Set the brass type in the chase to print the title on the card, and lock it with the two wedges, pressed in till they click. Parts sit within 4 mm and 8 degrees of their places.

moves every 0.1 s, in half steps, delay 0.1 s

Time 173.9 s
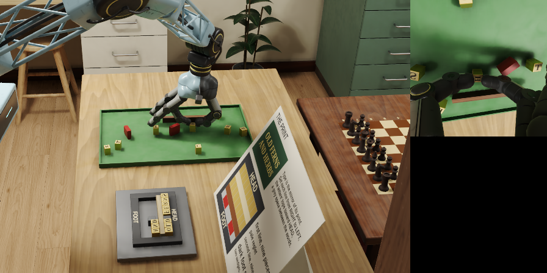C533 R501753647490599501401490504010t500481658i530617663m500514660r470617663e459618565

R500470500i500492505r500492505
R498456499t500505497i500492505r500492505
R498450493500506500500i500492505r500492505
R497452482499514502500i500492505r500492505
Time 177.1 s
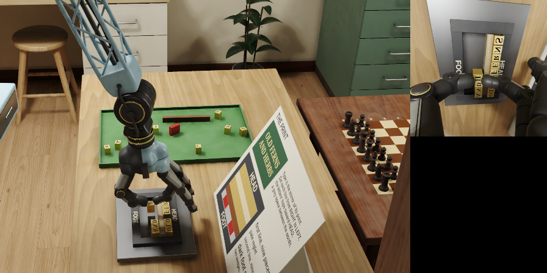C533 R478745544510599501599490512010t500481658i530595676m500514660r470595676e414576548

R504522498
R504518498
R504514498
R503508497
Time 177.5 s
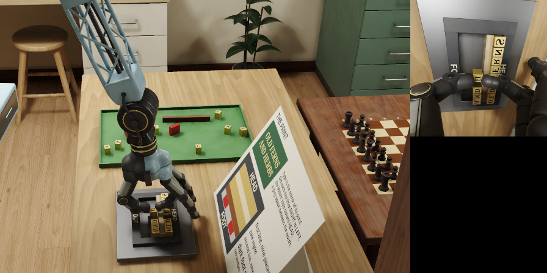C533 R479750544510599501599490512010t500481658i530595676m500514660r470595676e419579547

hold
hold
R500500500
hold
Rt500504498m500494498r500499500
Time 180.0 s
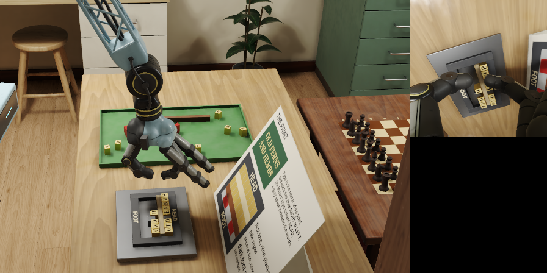C533 R481739564510599497597489478018t500478658i530624657m500519660r470623658e411573560

R515500577502538501500r500502498
R520500579500540500500
R522500580500542500500
R527500584500544500500
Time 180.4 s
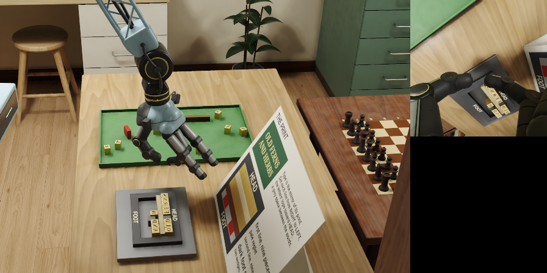C533 R484739581508600495586490450018t500478658i530624657m500519660r470623659e413574574

R533500592500548500500
R540502600502552501500
R546500611502558501500
R553500619500564500500
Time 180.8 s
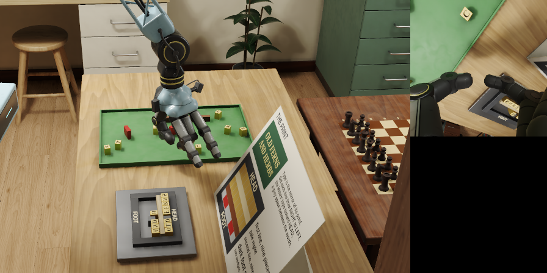C533 R491739601505600493562492422018t500478658i530624657m500519660r470623659e417578589

R558500625500566500500
R560502625501568498500e525552586
R562500623501568498500e525558580
R562500623501568498500
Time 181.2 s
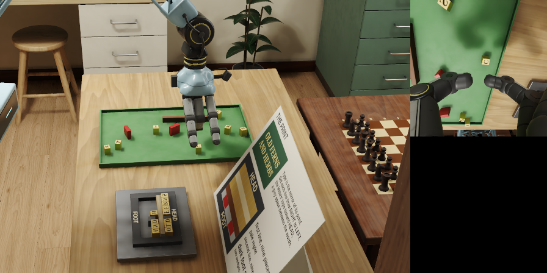C533 R504739628501600492516492402018t500478658i530624657m500519660r470623659e422588609

R559504626501568498500
R556510624501566498500
R549518610503560497500
R539522594503550497500
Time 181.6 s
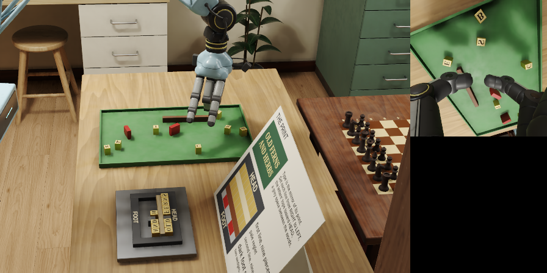C533 R516740655497600492467491406018t500478658i530624657m500519660r470623659e427604627

R524518562503534497500
R513512531501518498500
R505506509
hold
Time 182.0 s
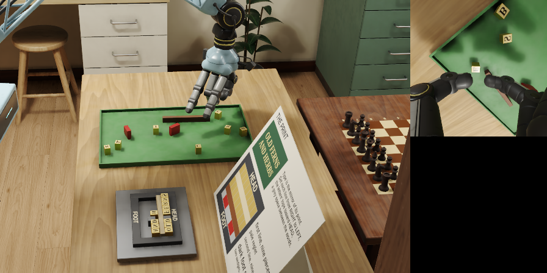C533 R520744667496600493447492416018t500478658i530624657m500519660r470623659e429615636

hold
hold
hold
hold
R498508499
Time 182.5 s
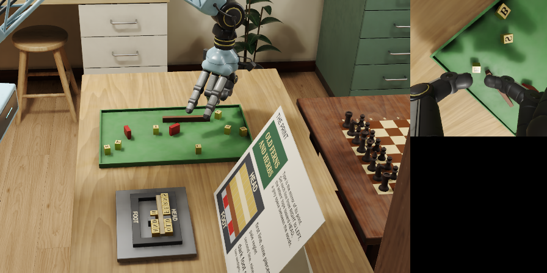C533 R520744666496600494447493415018t500478658i530624657m500519660r470623659e430615636

R497520500
R496530502500502500500
R497534503
R499532502
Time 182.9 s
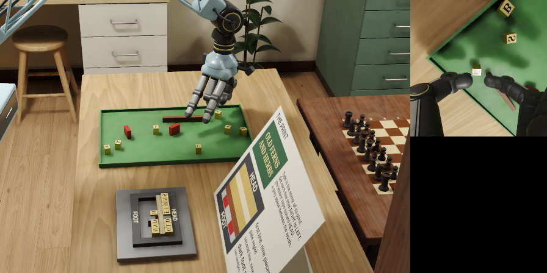C533 R520749667496600494447492416018t500478658i530624657m500519660r470623659e430617637

R500526500
R498518499
R498510499
R500504500
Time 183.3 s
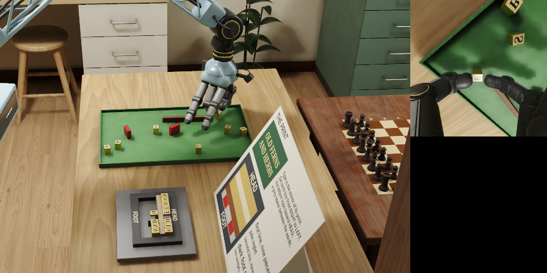C533 R519754667496600494447492416018t500478658i530624657m500519660r470623659e432620638

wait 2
Rt500502500m500498500r500502498
Rt500505500m500495500
Rm500495500
Rt500504500m500495500
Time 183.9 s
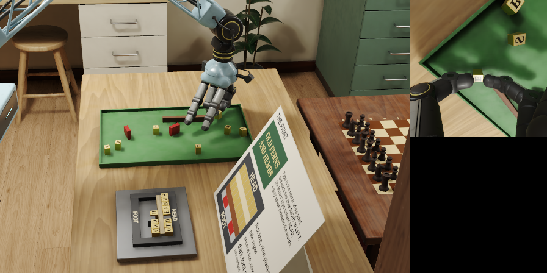C533 R520754667496600494447493416012t500481658i530624657m500517660r470622659e432620638

Rt500500499m500498499
Rt500501498i500497502m500496497r500501499
Ri500493506m500495497r500498502
R500498500t500503499i500492506r500496503
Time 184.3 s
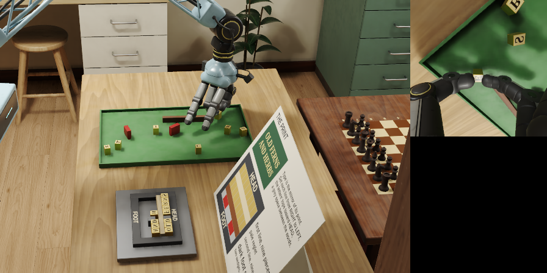C533 R520754667496600494447493416010t500481658i530622659m500515660r470621660e432620638

R500494500t500504499i500492506m500495498r500495504
R500490500t500504498i500492506m500494497r500495504
R498484499t500505498i500492505m500493497r500497502
R498470499i500492505m500492496r500497502
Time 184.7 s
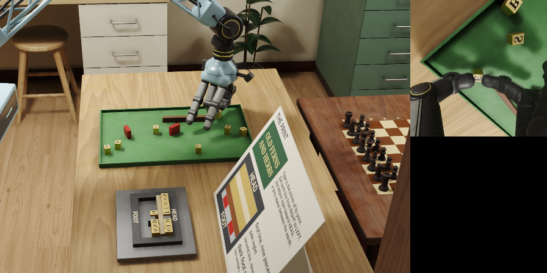C533 R520753667496600494447493416010t500481658i530613666m500515660r470613667e432620638

R498456499t500505497i500492505r500497502
R498448493500496500500i500492505r500499501
R494450479500488500500i500492504
R482464449502472501500i500491504r500501499
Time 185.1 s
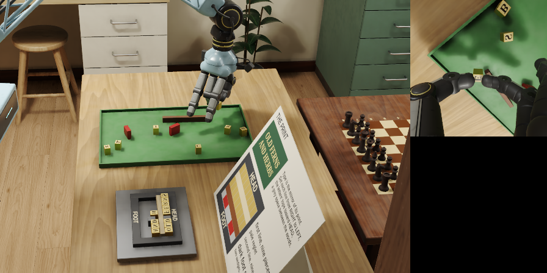C533 R519744666496600494449493415010t500481658i530603672m500515660r470608671e429615636

R468478419502456501500
R456490393500444500500i500496502r500499500
R450494381499436502500r500496502
R445498377499432502500m500492497r500495503
